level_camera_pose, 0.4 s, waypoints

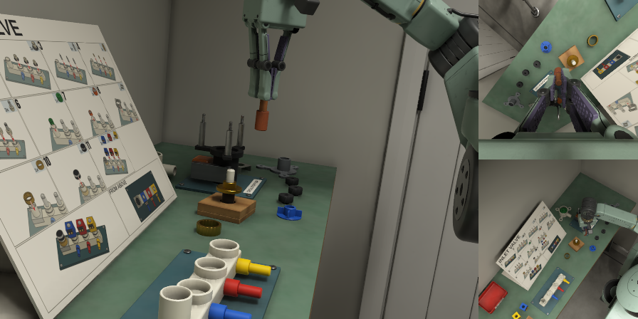R 48 62 811, -1 100 1, -84 0 -54, 9. Base. Camera 261, 2 21 98, 99 -10 0
R512516453499600501416500446009 B500500500

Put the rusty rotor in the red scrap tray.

R507517427500600500416500446007
